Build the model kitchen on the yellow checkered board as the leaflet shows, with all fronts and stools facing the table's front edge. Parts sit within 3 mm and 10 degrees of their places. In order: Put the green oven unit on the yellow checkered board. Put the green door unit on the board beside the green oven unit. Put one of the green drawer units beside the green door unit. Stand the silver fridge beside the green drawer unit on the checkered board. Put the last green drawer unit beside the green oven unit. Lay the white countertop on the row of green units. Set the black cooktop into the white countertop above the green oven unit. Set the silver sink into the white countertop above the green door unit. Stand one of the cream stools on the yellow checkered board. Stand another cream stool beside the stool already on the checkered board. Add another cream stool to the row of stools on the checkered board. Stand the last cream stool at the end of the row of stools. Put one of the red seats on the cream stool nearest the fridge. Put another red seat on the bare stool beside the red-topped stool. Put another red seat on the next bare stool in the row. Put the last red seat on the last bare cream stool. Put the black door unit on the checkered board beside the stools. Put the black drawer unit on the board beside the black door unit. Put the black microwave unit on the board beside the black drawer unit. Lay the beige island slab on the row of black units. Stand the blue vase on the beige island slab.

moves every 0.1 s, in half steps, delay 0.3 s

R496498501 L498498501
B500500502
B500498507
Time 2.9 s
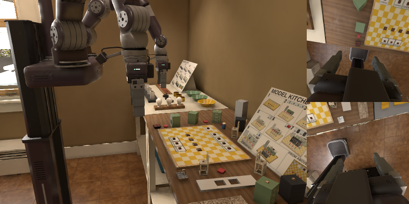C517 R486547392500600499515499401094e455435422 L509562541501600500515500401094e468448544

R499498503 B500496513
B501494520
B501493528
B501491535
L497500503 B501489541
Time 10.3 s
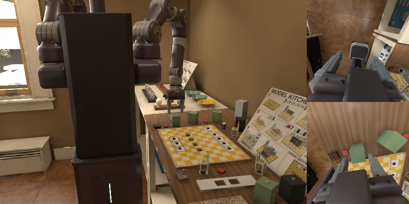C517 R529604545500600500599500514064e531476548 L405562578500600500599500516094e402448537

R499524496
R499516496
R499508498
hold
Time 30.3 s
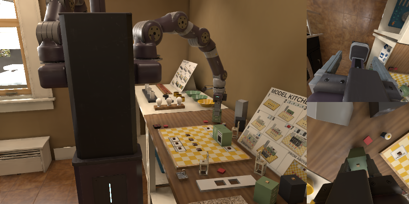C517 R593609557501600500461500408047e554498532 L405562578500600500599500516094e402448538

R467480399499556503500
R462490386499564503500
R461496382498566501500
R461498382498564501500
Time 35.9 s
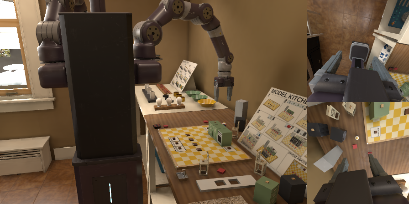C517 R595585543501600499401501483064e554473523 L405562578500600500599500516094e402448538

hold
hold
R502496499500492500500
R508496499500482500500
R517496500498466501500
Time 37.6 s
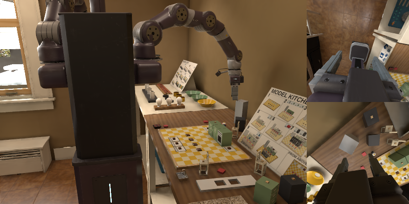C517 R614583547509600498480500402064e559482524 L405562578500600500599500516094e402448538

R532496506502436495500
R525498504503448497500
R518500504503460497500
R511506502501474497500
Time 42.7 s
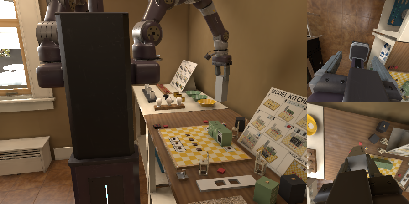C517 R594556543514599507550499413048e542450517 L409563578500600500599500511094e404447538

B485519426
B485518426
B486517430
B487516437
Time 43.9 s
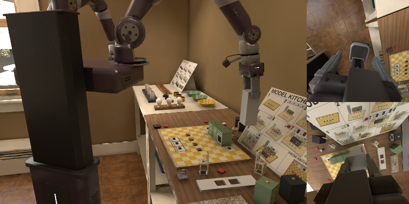C517 R595556457516599501507500400048e536451455 L444562570500600501594500466094e423448537

hold
hold
hold
hold
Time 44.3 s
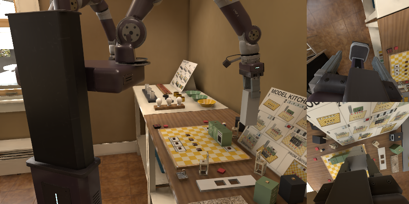C517 R595556458516599501507500400048e536450455 L444562571500600500594500466094e422448537

hold
hold
R495496504500492500500
R491496512500482500500
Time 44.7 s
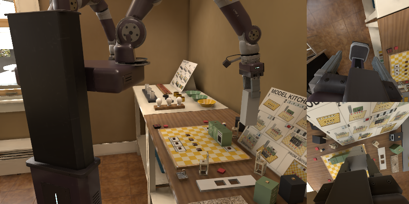C517 R595556458515599501507500400048e536450455 L444562571500600500594500466094e422448537

R487496524501468502500
R484496533499454503500
R481498543498440505500
R477498548496432508500
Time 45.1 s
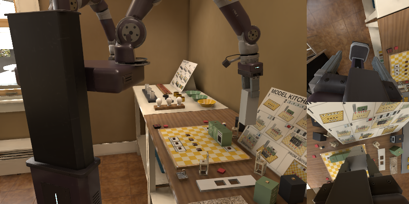C517 R595556459515599502516499401048e536450456 L444562571500600500594500466094e422448537

R477496548496430508500
R477496548494430508500
R476496547492430507500
R478498546493432505500
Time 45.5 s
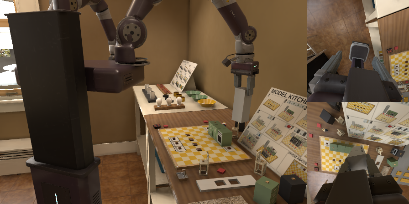C517 R591556469509599505557499418048e536450460 L444562571500600500594500466094e422448537

R478498546495430504500
R479496548495430504500
R479496548496430501500
R481496547500430500500
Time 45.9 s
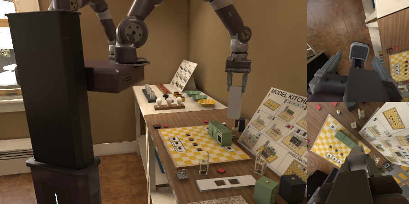C517 R587556479502600502590499457048e536451466 L444562571500600500594500466094e422448537

R481496547502432499500
R481496547502432499500
R479498548502430499500
R479498550503430501500
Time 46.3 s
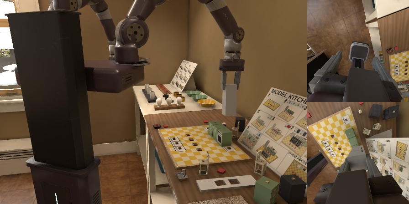C517 R584556490500600500600500507048e535452472 L444562571500600500594500466094e422448537

R479496550503430503500
R479496548506430504500
R477496548506432506500
R477498548507432508500
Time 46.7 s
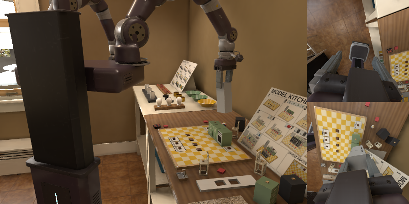C517 R580556501500600501583500555048e533452478 L444562571500600500594500466094e422448537

R477512548507430508500
R479530548505430509500
R480554545503434509500
R480574541503438508500
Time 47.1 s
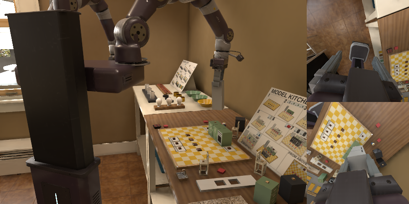C517 R576557512493600503545500589048e533454483 L444562571500600500594500466094e422447537

R482586534501448504500
R487584524501460502500
R490574514500476500500
R494560506501488497500
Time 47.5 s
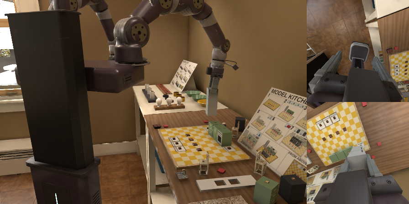C517 R572570521486599500499500600048e536466491 L444562571500600500594500466094e422447537

R496540501
R497522497
R497508497
R497500497500500500500
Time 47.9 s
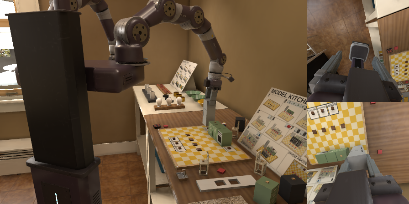C517 R571585525486599497482500598048e538479496 L444562571500600500594500466094e422447537

R497498499
hold
hold
hold
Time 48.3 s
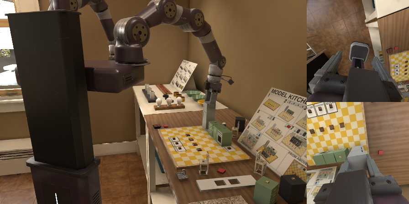C517 R571587525486599497482500598048e538482497 L444562571500600500594500466094e422447537

hold
hold
R497494497
hold
R497496497
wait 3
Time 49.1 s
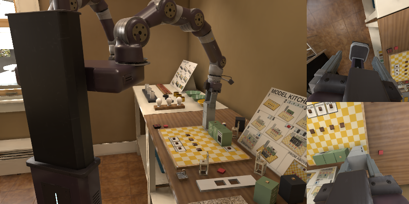C517 R571587524486599497483500598048e538482497 L444562571500600500594500466094e422447537

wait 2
R498498501
R496502501
R496504501
R497504499502500499500
R497504499
R497504499
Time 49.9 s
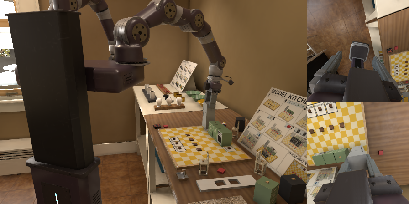C517 R571588525486599497482500598048e538482497 L444562571500600500594500466094e422447537

R497504499
R497504499
hold
hold
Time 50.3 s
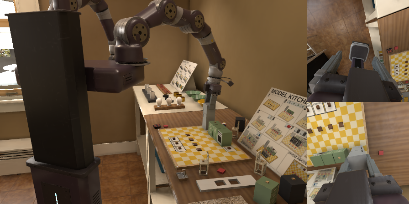C517 R571590525487599498482500598048e538483497 L444562571500600500594500466094e422447537

hold
R497498497500500500513
hold
hold
hold
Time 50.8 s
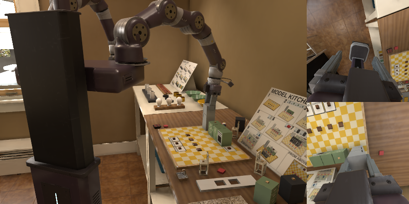C517 R571590525486599498482500598048e539484497 L444562571500600500594500466094e422447537

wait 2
R496484499500500500503
R496466499
R497442499
R498430494500504500500
